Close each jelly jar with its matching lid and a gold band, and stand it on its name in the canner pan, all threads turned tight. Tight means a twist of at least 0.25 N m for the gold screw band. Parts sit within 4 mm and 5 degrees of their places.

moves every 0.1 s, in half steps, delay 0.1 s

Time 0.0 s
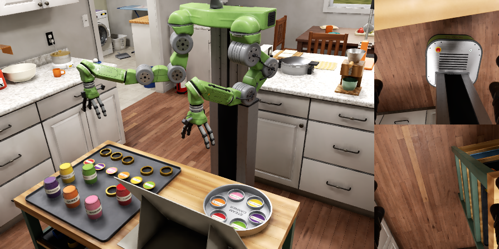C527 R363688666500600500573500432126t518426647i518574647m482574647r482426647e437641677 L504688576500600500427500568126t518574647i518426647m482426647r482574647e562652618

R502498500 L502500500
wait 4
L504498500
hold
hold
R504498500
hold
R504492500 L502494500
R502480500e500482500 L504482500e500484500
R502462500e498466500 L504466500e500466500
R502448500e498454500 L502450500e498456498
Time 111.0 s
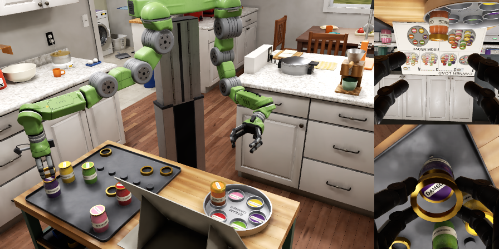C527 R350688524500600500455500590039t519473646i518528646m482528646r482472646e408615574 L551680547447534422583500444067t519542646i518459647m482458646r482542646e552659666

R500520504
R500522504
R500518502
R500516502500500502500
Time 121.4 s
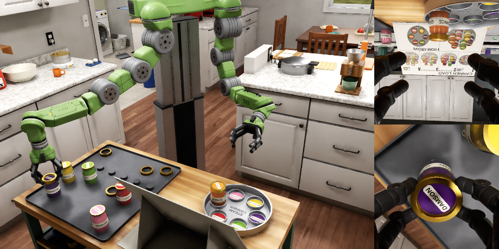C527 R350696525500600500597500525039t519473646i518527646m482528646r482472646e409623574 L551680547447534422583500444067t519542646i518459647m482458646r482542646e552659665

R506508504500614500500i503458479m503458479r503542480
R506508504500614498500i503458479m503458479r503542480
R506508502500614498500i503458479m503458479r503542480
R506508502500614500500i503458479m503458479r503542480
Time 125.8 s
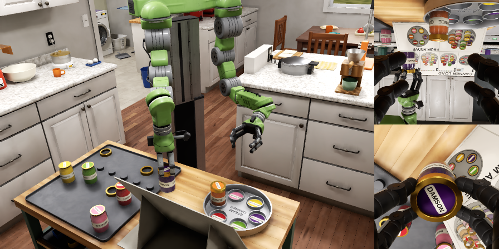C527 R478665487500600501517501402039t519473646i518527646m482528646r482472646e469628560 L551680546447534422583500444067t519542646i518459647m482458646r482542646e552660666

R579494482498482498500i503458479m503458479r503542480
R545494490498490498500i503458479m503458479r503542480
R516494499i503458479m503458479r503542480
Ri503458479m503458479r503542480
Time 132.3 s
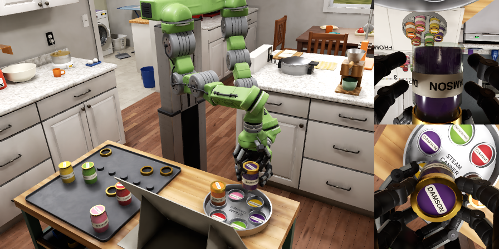C527 R549667488500600500402500480039t519473646i518527646m482528646r482472646e512615556 L549680489457534416589500454067t519542646i518459647m482458646r482542646e564644617

Ri503458479m503458479r503542480
Ri503458479m503458479r503542480
Ri503458479m503458479r503542480
Ri503458479m503458479r503542480 L500496504
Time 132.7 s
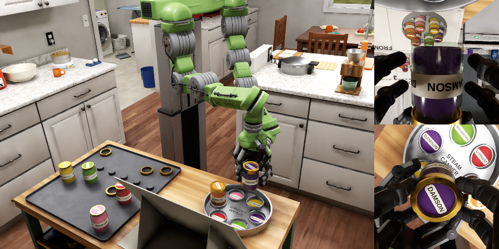C527 R549667489500600500402500480039t519473646i518527646m482528646r482472646e512614556 L549680490457535416589500454067t519542646i518459647m482458646r482542646e564643617

Ri503458479m503458479r503542480 L502494506
Ri503458479m503458479r503542480
R500494504i503458479m503458479r503542480
Ri503458479m503458479r503542480
Ri503458479m503458479r503542480
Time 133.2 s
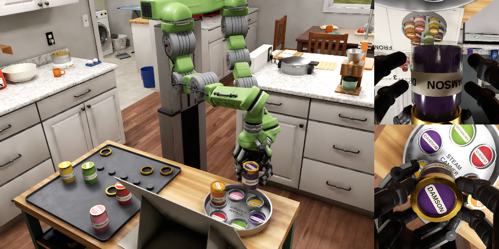C527 R549667488500600500402500480039t519473646i518527646m482528646r482472646e512614556 L549680490457535416589500454067t519542646i518459647m482458646r482542646e564643618

Ri503458479m503458479r503542480 Lt500499500i500501500m500501500r500499500
Ri503458479m503458479r503542480 Lt500493500i500507500m500507500r500493500
R498496504500502500500i503458479m503458479r503542480 Lt500488500i500512500m500512500r500488500
R498496504500504500500i503458479m503458479r503542480 Lt500489500i500512500m500512500r500488500
R498496504498506500500i503458479m503458479r503542480 Lt500495499i500508499m500508499r500491499
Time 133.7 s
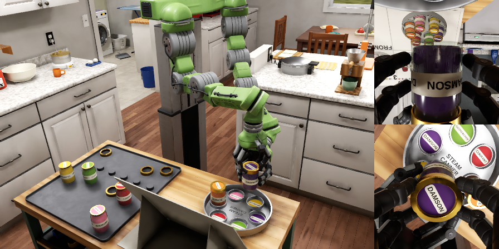C527 R549667488500600501402500481039t519473646i518527646m482528646r482472646e512614556 L549680490457535416589500454053t519534647i518465647m482465647r482535647e564643618

R500496504498514500500i503458479m503458479r503542480 Lt500483496i500526493m500525494r500476494
R500496504500528500500i503458479m503458479r503542480 Lt500471490i500541484m500540484r500461485
R500496504500552500500i503458479m503458479r503542480 Lt500468488i500545480m500544481r500456481
R500496504500576500500i503458479m503458479r503542480
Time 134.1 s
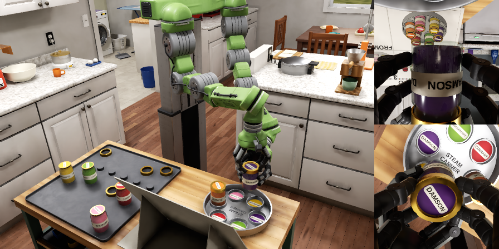C527 R549667488500600500400500501039t519473646i518527646m482528646r482472646e512616556 L549680490457535417589500454049t519533646i518467646m482468646r482533646e564643618

R500496506500596500500i503458479m503458479r503542480
R500496506500606500500i503458479m503458479r503542480
R500496506500612500500i503458479m503458479r503542480 Lr500458482
R500496504500614500500i503458479m503458479r503542480
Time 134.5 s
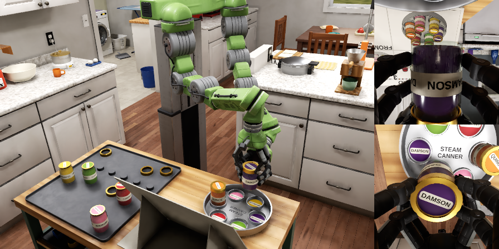C527 R549667489500600500426500567039t519473646i518527646m482528646r482472646e512620556 L549680490457535417589500454049t519532646i518467646m482467646r482533646e564643618

R500496504500614500500i503458479m503458479r503542480
R500498504500614500500i503458479m503458479r503542480
R502498504500614500500i503458479m503458479r503542480
R502496504500614500500i503458479m503458479r503542480
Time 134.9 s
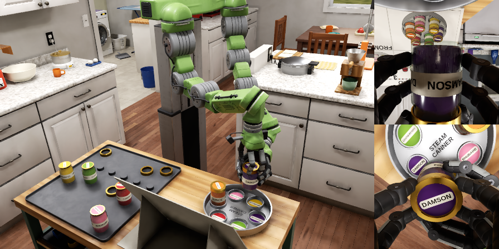C527 R549667489500600500497500600039t519473646i518527646m482528646r482472646e513625555 L550680490457535417589500454049t519532646i518467646m482468646r482533646e564643618

R502496504500614500500i503458479m503458479r503542480
R502496504500614500500i503458479m503458479r503542480e504510492
R502496504500614500500i503458479m503458479r503542480e502502494
R500496504500614500500i503458479m503458479r503542480e502496496
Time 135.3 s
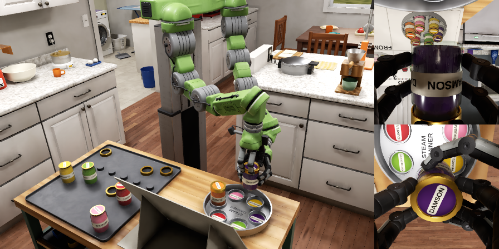C527 R549667489500600500570500571039t519472646i518527646m482528646r482472646e514627554 L550680490457535417589500454049t519532646i518467646m482468646r482533646e564643618

R500498504500614500500i503458479m503458479r503542480e500498494
R500498502500614498500i503458479m503458479r503542480e500500494
R500496502500608498500i503458479m503458479r503542480e502500496
R500496502500600500500i503458479m503458479r503542480e502500496
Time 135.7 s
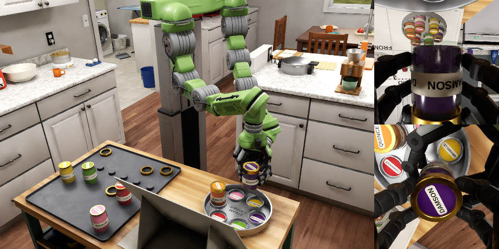C527 R549667489500600500600500500039t519472646i518527646m482528646r482472646e513627554 L550680490457535417589500454049t519532646i518467646m482468646r482533646e564643617

R500496502500586500500i503458479m503458479r503542480e502498496
R500496502500570500500i503458479m503458479r503542480
R500496502498552500500i503458479m503458479r503542479e500502496
R500496504498540500500i503458479m503458479r503542479
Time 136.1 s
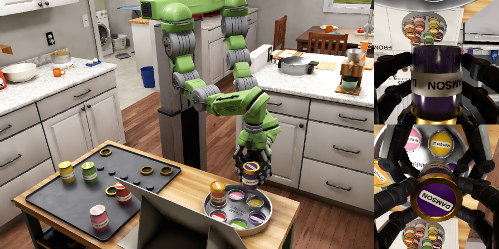C527 R549667489499600501587501451039t519472646i518527646m482528646r482472646e514627553 L549680490457535417589500454049t519533646i518467646m482468646r482533646e564643617

R500494504498524498500i503458479m503458479r503542480e500498496
Ri503458479m503458479r503542480 Li500543482m500542482r500457481
R500496502i503459479m503458479r503542480
Ri503459479m503458479r503542480
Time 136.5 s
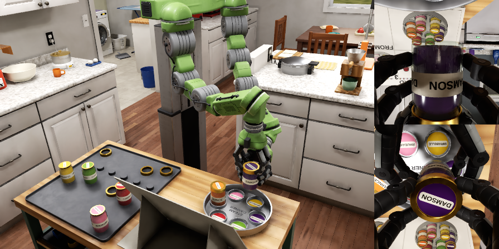C527 R549667489500600500582500443039t518472646i518527646m482528646r482472646e514627554 L549680490456535417588500453049t519533646i518468646m482468646r482533646e565642617

R500496502500504500500i503459479m503458479r503542480
R500496502500518500500i503459479m503458479r503542480
R498496504498536500500i503459479m503458479r503542480
R498496504498548500500i502459479m502458479r503542480e500500500 Le498504502
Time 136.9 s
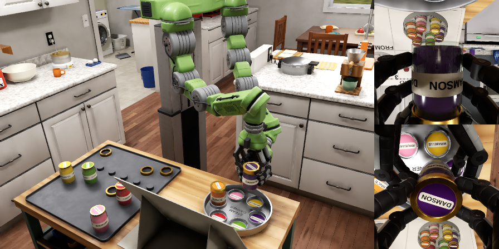C527 R549667489499600501575501434039t518472646i518527646m482528646r482472646e514627553 L549680490456535417588500453049t519533646i518468645m482468646r482533646e565642617

R498496504498552498500i502459479m502458479r502542480
R500496504500554498500i502459479m502458479r502542480e500496498 Li500541484m500540484e498506504
R498496502500556500500i502459479m502458479r502542480
R500496504500484500500i502459479m502458479r502542480 L500496504500498500500i500538486m500538486r500454480
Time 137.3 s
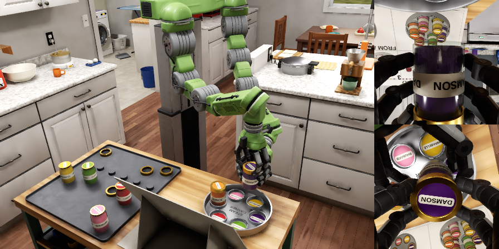C527 R549667489500600501551501414040t518471646i518527646m482528646r482472646e514627554 L549680490454535418587499451049t518535647i518470644m482470644r482535647e565642616

Rt500530488i502459479m502458479r502541480
Ri502458479m502459480r502542480 L500498502500494500500t500465487m500537486r500453478
Ri502458479m502460480r502542479 Lt500468488i500542483m500540484r500455480
Ri502458479m502460480r502542479
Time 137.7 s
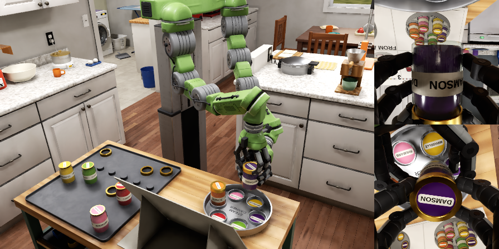C527 R549667489500600501564501423040t519471646i518527646m482527645r482472646e513626554 L549680490454535418587500451049t519533646i518468646m482468645r482534646e565642616

Ri502458479m502459480r502542480 Lt500482495i500525493m500524493r500473492
R500496504i502458479m502459480r502542480 Lt500498500i500503500m500503500r500497500
Ri502458479m502459480r502542480 L498498504498498502500t500501500i500499500m500499500r500501500
Ri502458479m502459480r502542479 Lt500501500i500499500m500499500r500501500
Ri502458479m502459480r502542480 L500496504t500501500i500498500m500498500r500501500
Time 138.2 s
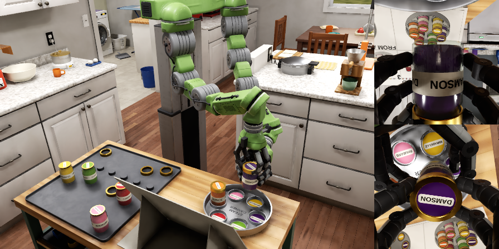C527 R549667489500600501564501423040t519471646i518527646m482527645r482472646e513626554 L549680490454534418587500451053t519536646i518466646m482467646r482536647e565643617

Ri502458479m502459480r502542480 Lt500501500i500498500m500498500r500501500
Ri502458479m502460480r502542479 L505496514t500506500i500492501m500492501r500506500
Ri502458479m502460480r502542479 L516500537t500507500
Ri502458479m502460480r502542479 L533500564t500505500r500504500
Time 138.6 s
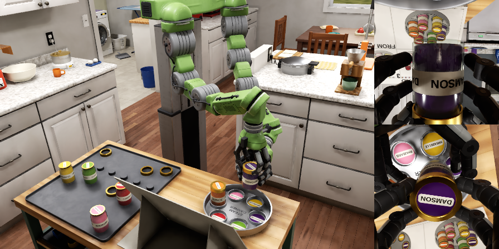C527 R549667489500600501564501423040t519471646i518527646m482527645r482472646e513626554 L549679490454534418588500452058t519538647i518464646m482464646r482538647e565643617

Ri502458479m502459481r502542480 L548498586t500501500i500498500
R500494506498502500500i502458479m502460481r502542480 L558498599500498500500
Ri502458479m502460480r502542479 L563500605500494500500
Ri502458479m502460480r502542479 L565498603500492500500
